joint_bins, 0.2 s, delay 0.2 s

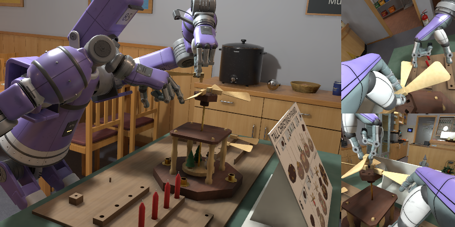R joints 114 66 -48 124 89 -65 56, 487 -130 277, 8 55 -83, 96 20 22, 59, tips 15 -4 124, 15 97 125, 6 43 75, -10 41 66. L joints 145 23 -67 78 103 -86 7, 531 -6 352, -3 -3 -100, -56 83 -1, 1, tips 15 -35 124, 16 -58 125, 7 -44 67, -10 -42 59. Torso joints 318. Base. Camera 912 -962 485, -42 87 -25, 89 45 6

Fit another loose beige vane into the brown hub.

128 128 128 128 128 128 128 157 128 128 128 128 128 128 128 128 128 128 128 128 127 128 128 129 128 128 128 0 128 128 128 128 128 128 128 128 128 128 128 128 128 128 128 128
